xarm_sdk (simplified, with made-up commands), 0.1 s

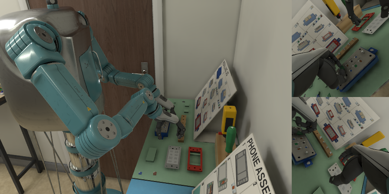R 423 -96 72, 0 0 -100, 100 8 0, 64, tips 15 7 124, 21 86 125, 4 86 125. L 433 89 31, 1 0 -100, -94 34 -1, 4, tips 18 -33 106, 18 -59 108, 6 -44 65. Base. Camera 328 -820 624, 1 89 -45, 100 -4 -6
right.set_servo_cartesian([422.8, -96.4, 71.5, -179.8, 0.1, 94.8])
right.set_gripper_position(568)
right.move_thumb(15.1, 7.0, 124.5)
right.move_index(21.3, 86.2, 125.4)
right.move_middle(3.9, 86.3, 125.3)
left.set_servo_cartesian([432.6, 88.9, 30.8, -179.1, 0.0, -109.7])
left.set_gripper_position(34)
left.move_thumb(18.2, -32.7, 106.4)
left.move_index(18.1, -59.2, 108.3)
left.move_middle(6.5, -43.9, 65.3)
base.move(0.0, 0.0, 0.0)

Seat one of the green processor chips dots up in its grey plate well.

right.set_servo_cartesian([422.8, -96.6, 71.4, -179.8, 0.1, 94.8])
right.move_thumb(15.2, 6.4, 124.5)
right.move_index(21.3, 86.4, 125.4)
right.move_middle(3.9, 85.8, 125.3)
left.set_servo_cartesian([432.6, 88.9, 27.8, -179.1, 0.0, -110.2])
left.set_gripper_position(0)
left.move_thumb(17.8, -34.5, 105.1)
left.move_index(18.8, -56.0, 106.0)
left.move_middle(6.5, -43.9, 65.2)
